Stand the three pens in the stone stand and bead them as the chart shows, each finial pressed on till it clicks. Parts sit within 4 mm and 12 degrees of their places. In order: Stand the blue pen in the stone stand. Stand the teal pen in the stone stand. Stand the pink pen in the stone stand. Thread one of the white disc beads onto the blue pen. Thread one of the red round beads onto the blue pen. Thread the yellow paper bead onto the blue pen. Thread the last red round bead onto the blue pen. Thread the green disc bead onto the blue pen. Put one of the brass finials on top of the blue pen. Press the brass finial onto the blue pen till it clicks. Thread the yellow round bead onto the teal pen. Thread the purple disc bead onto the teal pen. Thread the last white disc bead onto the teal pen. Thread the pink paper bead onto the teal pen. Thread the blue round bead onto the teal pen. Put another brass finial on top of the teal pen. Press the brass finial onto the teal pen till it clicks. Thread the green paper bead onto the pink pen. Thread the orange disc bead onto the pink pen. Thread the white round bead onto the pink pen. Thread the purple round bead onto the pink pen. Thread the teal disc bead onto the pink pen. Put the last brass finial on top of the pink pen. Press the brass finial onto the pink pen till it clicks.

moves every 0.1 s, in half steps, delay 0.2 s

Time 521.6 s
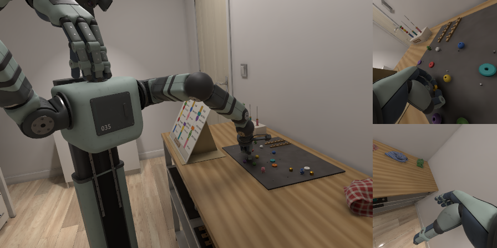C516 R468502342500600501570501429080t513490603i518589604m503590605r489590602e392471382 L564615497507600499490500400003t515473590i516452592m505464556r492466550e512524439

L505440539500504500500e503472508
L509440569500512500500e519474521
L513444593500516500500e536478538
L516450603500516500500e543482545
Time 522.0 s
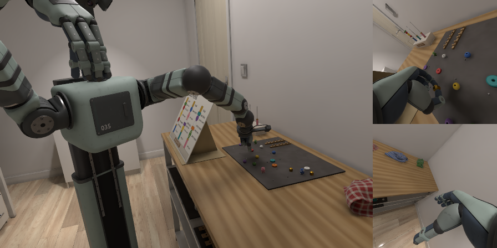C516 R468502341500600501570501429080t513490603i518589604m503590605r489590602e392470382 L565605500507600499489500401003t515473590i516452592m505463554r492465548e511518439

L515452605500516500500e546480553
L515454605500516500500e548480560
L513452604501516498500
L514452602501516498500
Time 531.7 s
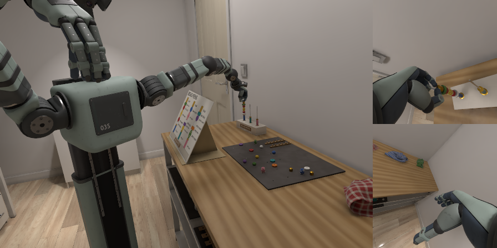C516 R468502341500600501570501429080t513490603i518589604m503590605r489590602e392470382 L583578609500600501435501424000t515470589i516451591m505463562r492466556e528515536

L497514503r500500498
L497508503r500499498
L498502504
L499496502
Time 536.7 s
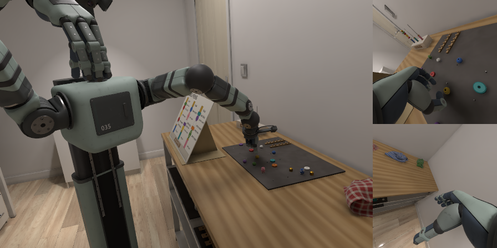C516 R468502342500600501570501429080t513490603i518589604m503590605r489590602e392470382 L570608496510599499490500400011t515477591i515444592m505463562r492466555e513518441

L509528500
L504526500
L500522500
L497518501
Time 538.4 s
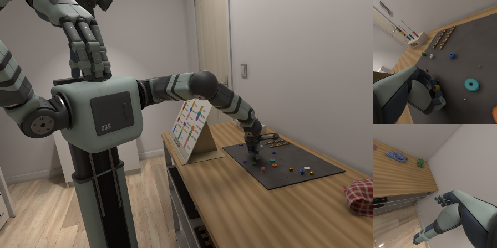C516 R468502342500600501570501429080t513490603i518589604m503590605r489590602e392470382 L572615496510599499490500400005t515474590i515450591m505463561r492466554e516524442

Lt500496499i500504499r500500498
Lm500500497r500500498
Lr500500498
L497494501
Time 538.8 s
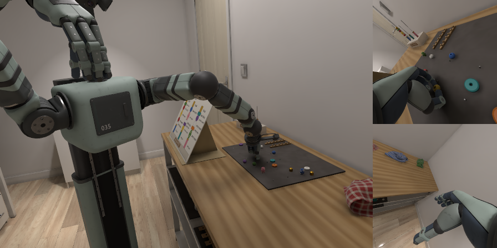C516 R468502342500600501570501429080t513490603i518589604m503590605r489590602e392470382 L572616496510599499490500401004t515474590i516450591m505463557r492466551e516524442

L497488501
L499474502i501504498m500499499r500499499
L500456504
L502442525500504500500
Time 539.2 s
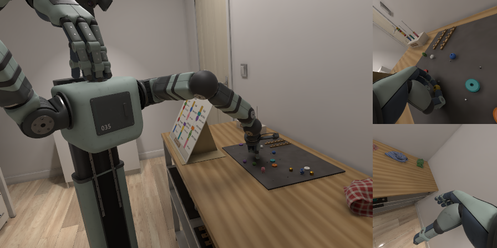C516 R468502342500600501570501429080t513490603i518589604m503590605r489590602e392470382 L572614496510599499490500401004t515474590i515450592m505463555r492466549e516522442

L508438556500514500500e506474511
L512442582500522500500e520482524
L514448598500528500500e530482535
L516452603501528498500e539480550
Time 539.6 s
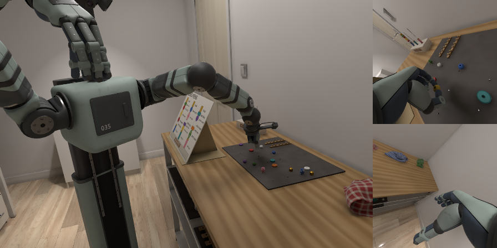C516 R468502341500600501570501429080t513490603i518589604m503590605r489590602e392470382 L573604502510599499485500401005t515474590i515450592m505462554r492465549e515517443

L517452606501528498500e544482559
L517452606500528500500
L515452605500528500500
L514452602501528498500
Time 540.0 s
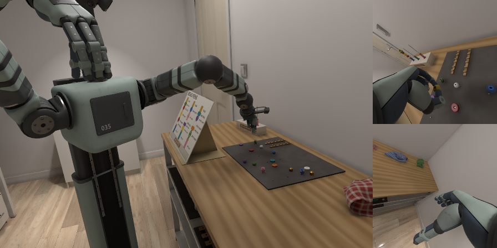C516 R468502342500600501570501429080t513490603i518589604m503590605r489590602e392470382 L577593523510599497466500406005t515474590i515450592m505462554r492465549e523512453

L514450602501528498500
L516452603500528500500
L515454605500530500500e522482613
L515460605501530498500e514490616
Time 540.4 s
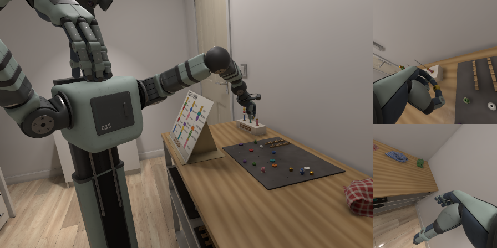C516 R469502342500600501570501429080t513490603i518589604m503590605r489590602e392470382 L580582548508599494445500417005t515474590i515450592m505462554r492465549e533504479

L514466607501528498500e507496623
L513474609501528498500e497504630
L512482610500528500500e488518637
L512490606500526500500
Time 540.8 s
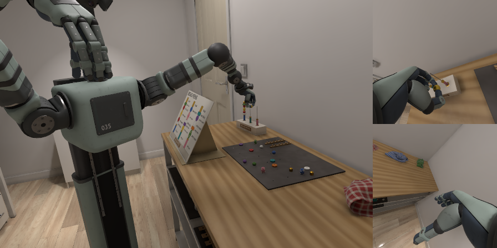C516 R469502342500600501570501429080t513490603i518589604m503590605r489590602e392470382 L584575571507599493428500431005t515474590i515450592m505462554r492465549e535503506

L512494597501524498500
L509502574499520497500
L503514543501512498500
L501514518501506498500
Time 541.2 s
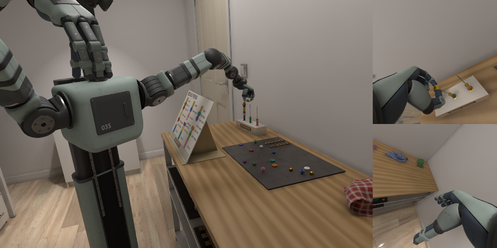C516 R469502342500600501570501429080t513490603i518589604m503590605r489590602e392470382 L587573591505599491417499444005t515474590i515450592m505462554r492465549e530508528

hold
hold
R496498500
hold
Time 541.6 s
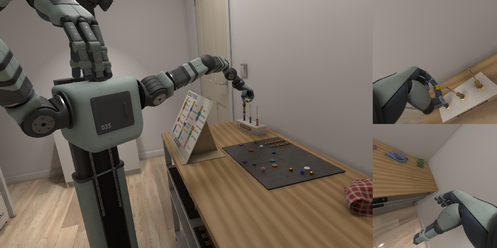C516 R469502342499600501570501429080t513490603i518589604m503590605r489590602e392471382 L588576597505599491414500449005t515474590i515450592m505462554r492465549e526514538

hold
hold
hold
L496496500
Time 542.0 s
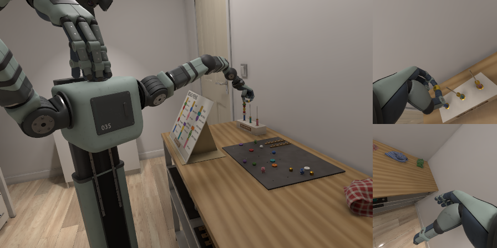C516 R468502342500600501570501429080t513490603i518589604m503590605r489590602e392471382 L588576597505599491414500449005t515474590i515450592m505462554r492465549e526513537

hold
hold
hold
L500498489503500497500
L504502480506500496500
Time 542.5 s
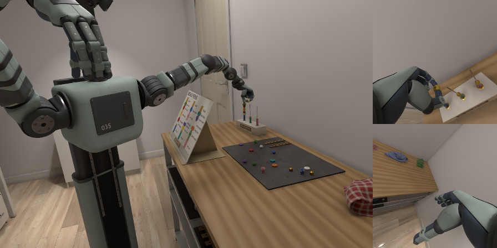C516 R469502342500600501570501429080t513490603i518589604m503590605r489590602e392471382 L588576597505599491414500449005t515474590i515450592m505462554r492465549e526513537

L503504477508500497500
L500508485
L499508493
L498506499
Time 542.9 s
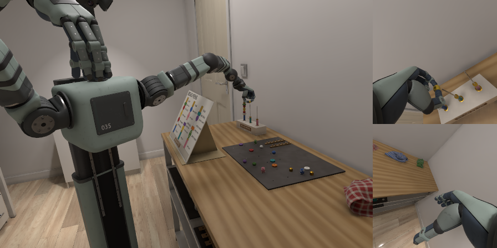C516 R469502341499600501570501429080t513490603i518589604m503590605r489590602e392471382 L589577593507600495414504449005t515474590i515450592m505462554r492465549e530511530

L497506503
L497508501
L498518499
L498528499
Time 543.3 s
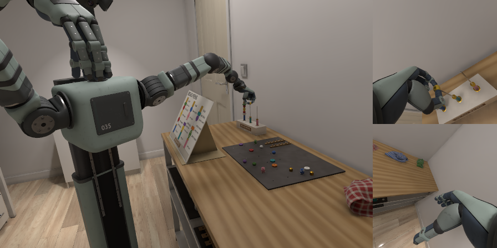C516 R468502342500600500570501429080t513490603i518589604m503590605r489590602e392470382 L589579593507600495414504449005t515474590i515450592m505462554r492465549e530512531

L497534503
L497536503
L497534503
L497532501t501496499r500499499
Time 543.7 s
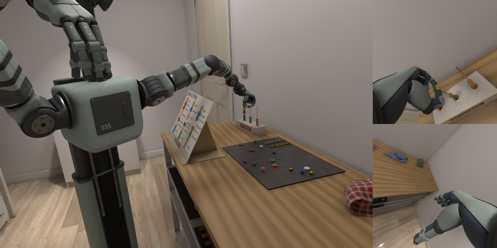C516 R469502341500600501570501429080t513490603i518589604m503590605r489590602e392471382 L589584593507600495414504449005t515474590i515450592m505462554r492465549e530515531

L497530501
L497524501
L497512501
hold
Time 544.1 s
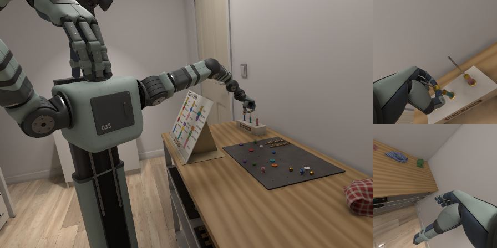C516 R469502342500600501570501429080t513490603i518589604m503590605r489590602e392471382 L589593594507600495414504449004t515473590i515450592m505462554r492464548e530519533

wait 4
L498498499
hold
L496498498
L496498498
hold
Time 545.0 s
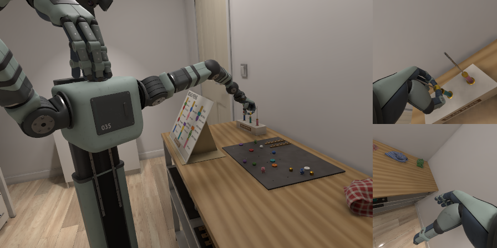C516 R469502342500600501570501429080t513490603i518589604m503590605r489590602e392471382 L589594594507600495414504449004t515473591i515450592m505462554r492464548e530519533

hold
Lt501497499i500503499
Lt500499500i500501500
Lt500501500i500499500
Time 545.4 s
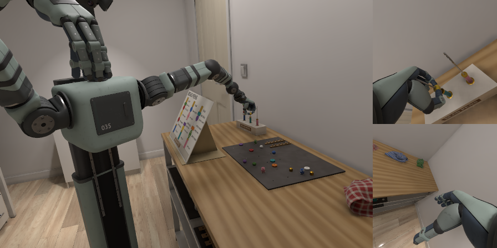C516 R469502342500600501570501429080t513490603i518589604m503590605r489590602e392471382 L589594593507600495414504449004t515473591i515450592m505462554r492464548e530519533

hold
Lt500501500
Lt500501500i500499500
Lt500503500i500497500
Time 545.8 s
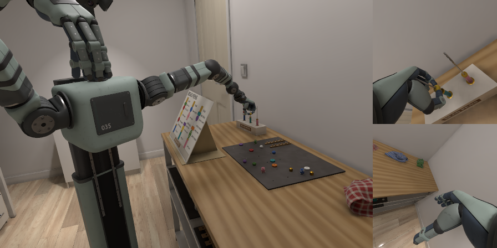C516 R469502342500600501570501429080t513490603i518589604m503590605r489590602e392471382 L589594594507600495414504449006t515475591i515449592m505462554r492464548e530519533

Lt499507500i499492499m500501502r500501502
Lt499505500m500501505r500501504
Lt499502500m500501506r500501505
Lm500500505r500501505
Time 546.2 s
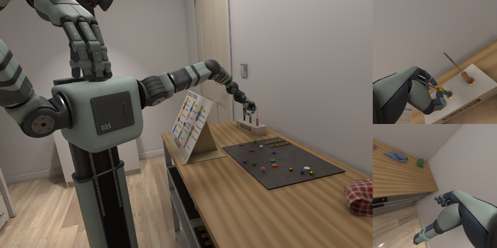C516 R469502342500600501570501429080t513490603i518589604m503590605r489590602e392471382 L589594594507600495414504449014t515480591i515444592m505463555r492465549e530519533

hold
L498492499m500500502r500500502
L498472499r500500501
L496448498r500500501
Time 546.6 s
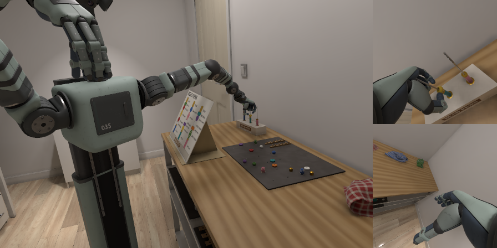C516 R469502342500600501570501429080t513490603i518589604m503590605r489590602e392471382 L589594594507600495414504449016t514480591i514441591m505464561r492466554e530519533

L496424498
L496412494500498500500
L484430471500488500500
L470458443500476500500
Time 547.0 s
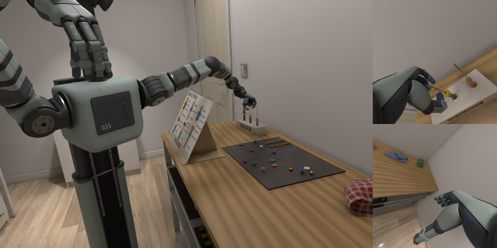C516 R469502342499600501570501429080t513490603i518589604m503590605r489590602e392471382 L589584593507600495414504449015t514480591i514441591m505464562r492466555e530515531

L463482416501468503500e529464371
L459502405500464504500e522482361
L456520406500462504500
L455534414498462504500
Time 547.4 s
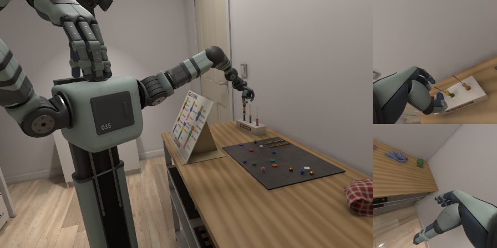C516 R468502342500600501570501429080t513490603i518589604m503590605r489590602e392471382 L583574580507600497425504434015t514480591i514441591m505464562r492466555e535504505

L455544423498462504500
L458552427500462504500
L461558426500462504500
L462562424500462504500e486538413
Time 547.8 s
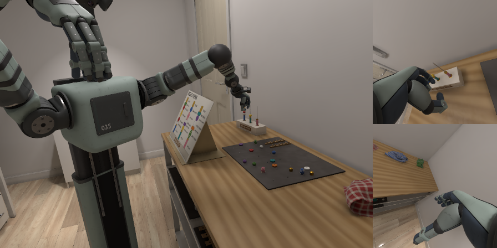C516 R468502342500600500570501429080t513490603i518589604m503590605r489590602e392470382 L574582562506600499447502415015t514480591i514441591m505464562r492466555e534506482

L459564425498462504500e483540420
L460564428498462504500e482538433
L467562442498468504500
L475558458501476503500
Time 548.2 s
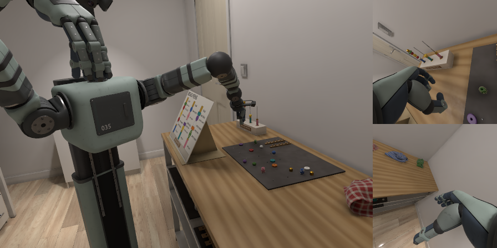C516 R469502341499600501570501429080t513490603i518589604m503590605r489590602e392471382 L567594547504600500469501405015t514480591i514441591m505464562r492466555e532512468

L485548476499486502500
L492536488
L497518497
L498506499500500500500
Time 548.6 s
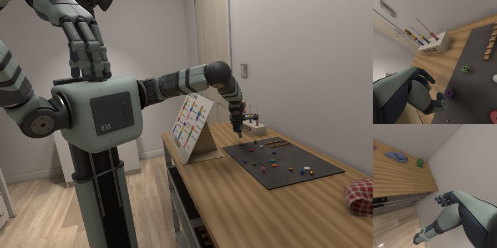C516 R468502342500600501570501429080t513490603i518589604m503590605r489590602e392470382 L562606537502600500487501401015t514480591i514441591m505464562r492466555e530519461

hold
hold
L500508500
L503522499
